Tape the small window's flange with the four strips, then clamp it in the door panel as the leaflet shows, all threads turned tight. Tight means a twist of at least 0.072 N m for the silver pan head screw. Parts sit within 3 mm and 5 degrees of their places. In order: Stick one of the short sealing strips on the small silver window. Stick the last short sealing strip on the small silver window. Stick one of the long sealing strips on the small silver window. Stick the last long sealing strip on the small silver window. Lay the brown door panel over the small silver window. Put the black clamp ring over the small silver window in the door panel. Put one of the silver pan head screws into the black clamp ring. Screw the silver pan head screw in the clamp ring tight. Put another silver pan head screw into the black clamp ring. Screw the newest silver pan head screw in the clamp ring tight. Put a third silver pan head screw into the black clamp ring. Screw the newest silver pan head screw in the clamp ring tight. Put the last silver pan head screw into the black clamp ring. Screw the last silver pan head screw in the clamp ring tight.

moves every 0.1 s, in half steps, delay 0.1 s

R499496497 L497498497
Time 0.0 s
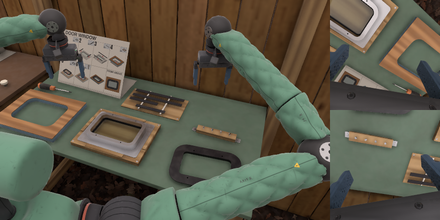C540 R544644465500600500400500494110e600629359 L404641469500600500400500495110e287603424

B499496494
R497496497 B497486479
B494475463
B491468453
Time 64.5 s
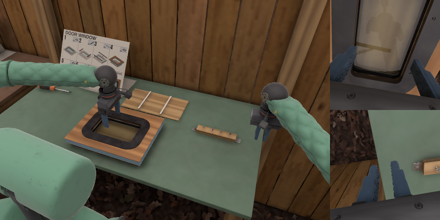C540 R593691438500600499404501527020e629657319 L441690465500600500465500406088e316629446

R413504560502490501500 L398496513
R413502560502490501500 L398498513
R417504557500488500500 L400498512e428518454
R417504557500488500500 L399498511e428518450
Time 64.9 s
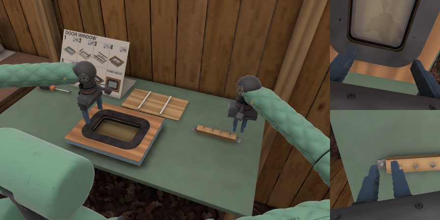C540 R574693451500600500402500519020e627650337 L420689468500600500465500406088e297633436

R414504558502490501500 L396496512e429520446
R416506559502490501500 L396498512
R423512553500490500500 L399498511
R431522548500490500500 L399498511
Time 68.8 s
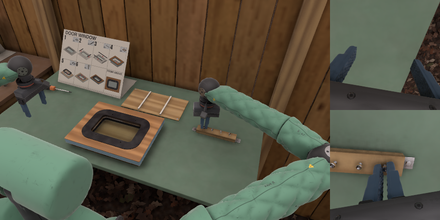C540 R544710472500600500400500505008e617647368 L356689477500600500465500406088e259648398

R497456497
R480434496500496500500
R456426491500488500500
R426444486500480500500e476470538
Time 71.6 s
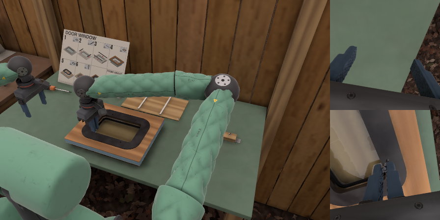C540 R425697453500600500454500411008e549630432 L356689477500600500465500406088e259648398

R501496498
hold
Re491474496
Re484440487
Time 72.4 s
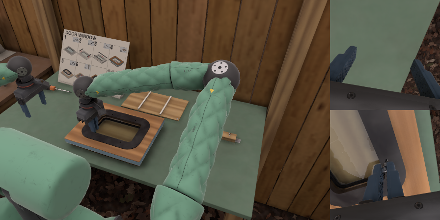C540 R425697453501600500454500411008e545614427 L356689476500600500465500406088e259648398

Re468434478
R501496498e461436478
Re460438475
Re456440476
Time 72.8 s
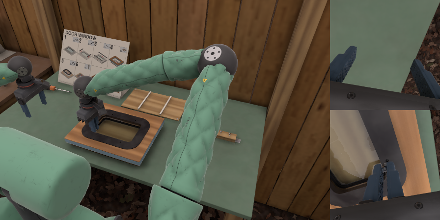C540 R425697453500600499454500411008e539598421 L356689477500600500465500406088e259648398

Re456442476
Re454446475
Re449448476
R503496499e451456478
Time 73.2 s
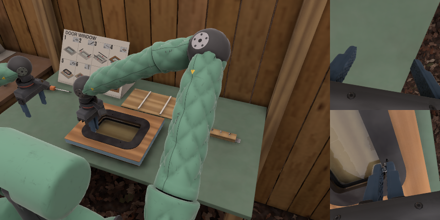C540 R425697453500600499454500411008e530583413 L356689477500600500465500406088e259648398

R503496499502500501500e465472486
Re481494499
hold
hold
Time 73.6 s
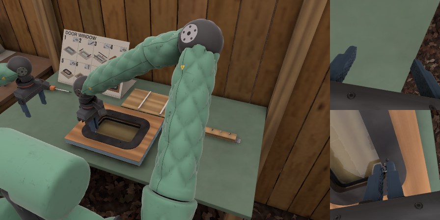C540 R425697453500600500454500411008e524575408 L356689477500600500465500406088e259648398

hold
hold
R500502494500506500500e495516517
R499510491500512500500e497522523
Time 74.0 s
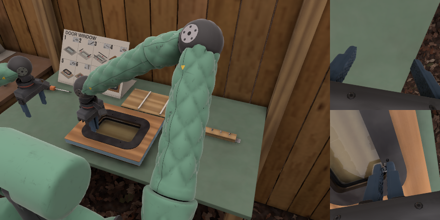C540 R425697453500600500453500412008e524575408 L356689477500600500465500406088e259648398

R499512493500510500500e500528526
R500510496e505532526
R501510496e509534527
R501508496e509532527
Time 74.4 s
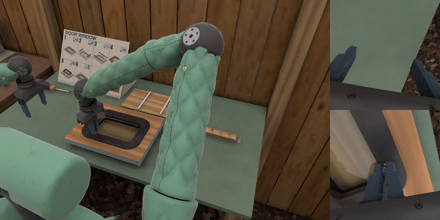C540 R425700452500600500448500414008e525578411 L356689477500600500465500406088e259648398

hold
hold
hold
R501504496e503524519
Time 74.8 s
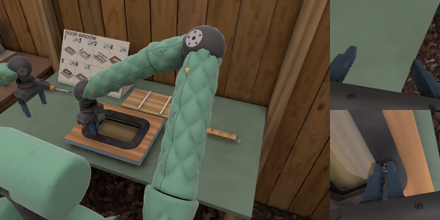C540 R425701452500600500448500414008e527581413 L356689477500600500465500406088e259648398

R501508496e509536525
R501510496e510538528
R501506496497508501500e506532524
R501502496499546502500
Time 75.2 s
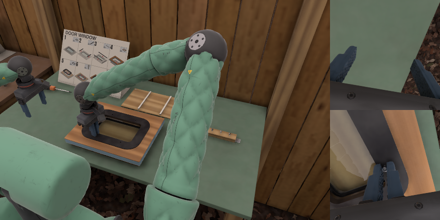C540 R425703452500600500448500415008e529584415 L356689477500600500465500406088e259648398

R501500496500588500500e461472489
R501500496500608500500e442454479
R500500496500608500500
R501500496500608500500e433454473
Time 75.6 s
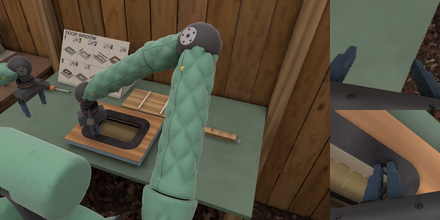C540 R425703452500600500407500463008e523578412 L356689476500600500465500406088e259648398

R501500498500612500500
R501500498500612500500e418456467
R501500498500608500500
R501500498500608500500e413464465
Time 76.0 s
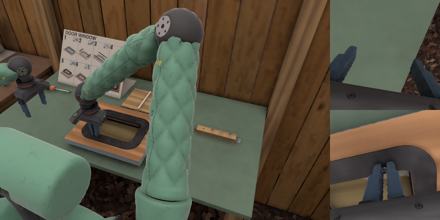C540 R425703452500600499410500544008e509566403 L356689477500600500465500406088e259648398

R501498498500610500500
R501498498503610499500
R501498498503608499500e403476463
R501498498502608501500
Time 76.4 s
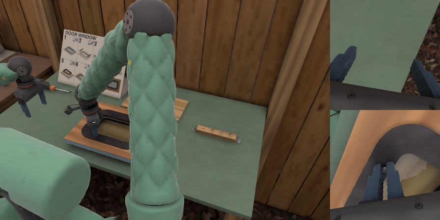C540 R425703452500600499472501596008e492557393 L356689477500600500465500406088e259648398

R501498498500608500500e402490465
R501498498500608500500
R500498500501606498500e438502484
R500498500501608498500e473508504
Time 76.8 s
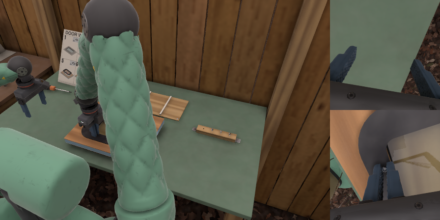C540 R425703452500600499552501586008e473552382 L356689477500600500465500406088e259648398

R502498501502610501500e491508512
R502498501502610501500e495508513
R500498500502610501500e495510513
R500498500500608500500e495510513
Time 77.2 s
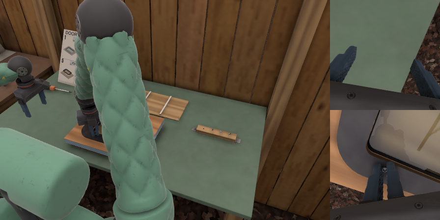C540 R425703452500600499598500519008e470552381 L356689477500600500465500406088e259647398

R500498500500608500500e494510515
R501498498500610500500e494508515
R503498499503610499500e494510515
R503498499501608498500e495510513
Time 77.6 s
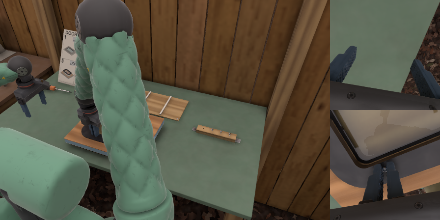C540 R425703452500600499580500440008e470552381 L356689477500600500465500406088e259647398

R503498499500606500500e496510516
R503498499500608500500e496510516
R503498499502600501510e496510516
R503496499502564501509e502510516
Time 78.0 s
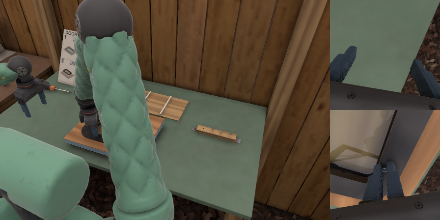C540 R425703452500600499512499401008e470552381 L356689477500600500465500406088e259647398

R503492499e508510518
R501492498e507510516
R501494498500500500500
hold
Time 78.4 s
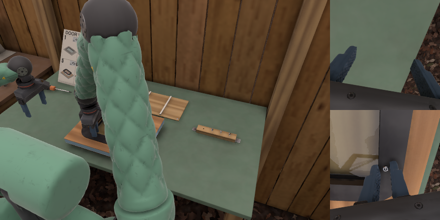C540 R425703452500600500493500400017e472552381 L356689477500600500465500406088e259648398

hold
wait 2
R503498497500458500500e574524558
R503500497500418500500e646546597
R506500500500406500500e634554590
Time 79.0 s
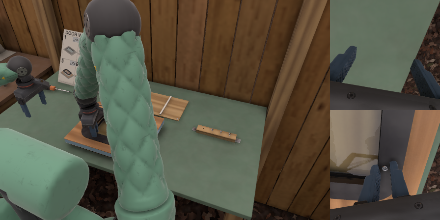C540 R424702452501600500506500400017e479553385 L356689476500600500465500406088e259648399

R504498500500404500500
R497496497500402500500
R498496495500402500500
R500498496500402500500
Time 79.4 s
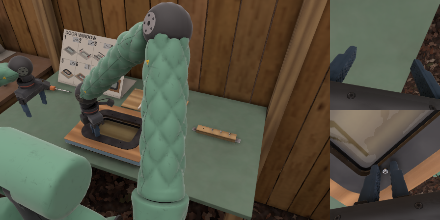C540 R425703452500600500571500430017e503562399 L356689477500600500465500406088e259648398

R503500499500404500500
R504500500500404500500
R503498497499402502500e551560546
R500498496499404502500
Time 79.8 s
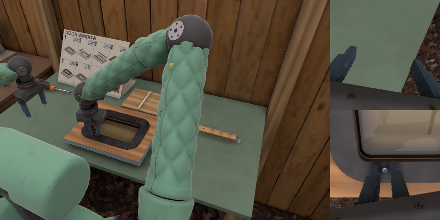C540 R425703452501600500600499496017e518573408 L356689477500600500465500406088e259648398

R499496497500404500500
R501498498500404500500
R503498499500404500500e535560538
R503498497500402500500
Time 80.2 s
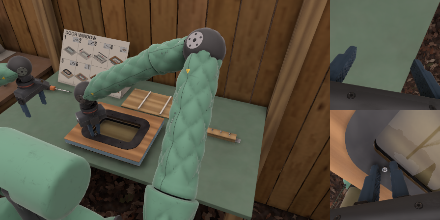C540 R425702452500600500577500564017e529585415 L356689477500600500465500406088e259648398

R500498496500402500500e526558532
R501498496499402502500
R501498498500404500500e521556528
R501498498500404500500
